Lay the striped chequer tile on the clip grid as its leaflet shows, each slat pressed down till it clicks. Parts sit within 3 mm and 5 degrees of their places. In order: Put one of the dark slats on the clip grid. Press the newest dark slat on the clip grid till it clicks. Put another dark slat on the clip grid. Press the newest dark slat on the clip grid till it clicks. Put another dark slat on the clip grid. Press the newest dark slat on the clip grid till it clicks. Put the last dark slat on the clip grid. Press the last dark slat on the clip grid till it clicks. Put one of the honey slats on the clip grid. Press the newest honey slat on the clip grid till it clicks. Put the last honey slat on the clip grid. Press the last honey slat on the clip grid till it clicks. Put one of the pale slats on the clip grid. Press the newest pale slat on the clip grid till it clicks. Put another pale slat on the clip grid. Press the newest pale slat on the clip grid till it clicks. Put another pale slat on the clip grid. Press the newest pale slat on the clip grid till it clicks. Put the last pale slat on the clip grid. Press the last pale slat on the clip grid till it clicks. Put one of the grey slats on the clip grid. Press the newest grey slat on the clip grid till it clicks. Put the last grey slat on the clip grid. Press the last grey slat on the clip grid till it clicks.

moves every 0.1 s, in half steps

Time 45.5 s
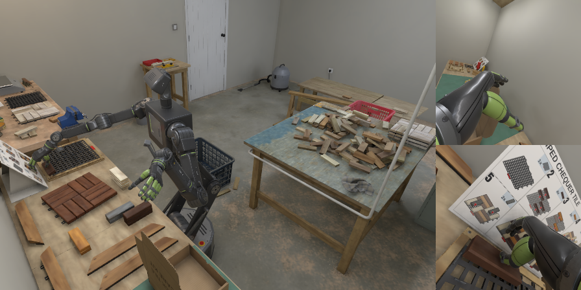C533 R225770593477597499431483430047t514520623i523582626m506582625r490540566l479539560e319711638 L423683444435535432441534574096t515512623i521394624m504394625r487393622l472396602e477742499

R504532509t502487502
R504534509t503485502
R504536509t503483502
R503538511t504482501
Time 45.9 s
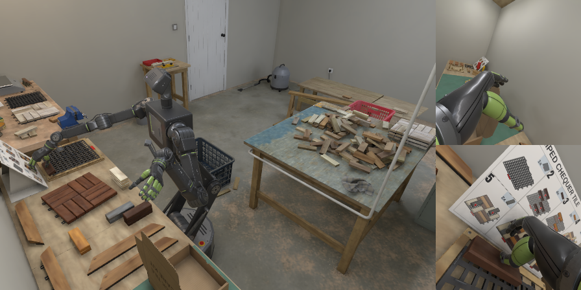C533 R225770593476597499431482430047t513520624i523582626m506582625r490540566l479539560e319711637 L424683444435535432441534574096t515512623i521394624m504394625r487393622l472396602e477742499

Rt505480501
Rt505479501
Rt506478501
Rt506476500
R505532512t506475500
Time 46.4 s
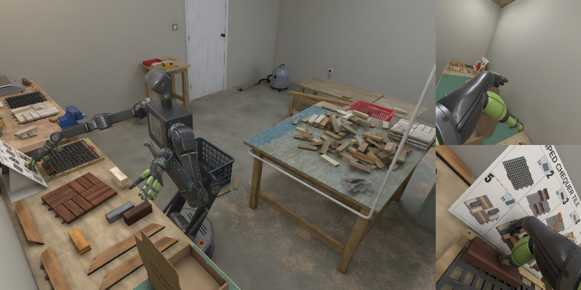C533 R225770592476597499431482430049t514518624i523582626m506582625r490540566l479539560e319710636 L424683444435535432441534574096t515512623i521394624m504394625r487393622l472396602e477742499

R505512512t507474500
R507494513t507473499
R507490513t507475498
R505488507t502493499
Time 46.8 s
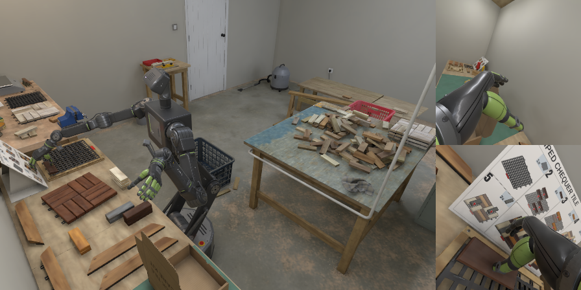C533 R225769594477597499431484430074t520493623i523582626m506582625r490540566l479539560e319711642 L422683445435535432441534574096t515512623i521394624m504394625r487393622l472396602e477742499

R504484502t496513501
Rt495518501
Rt496514500
hold
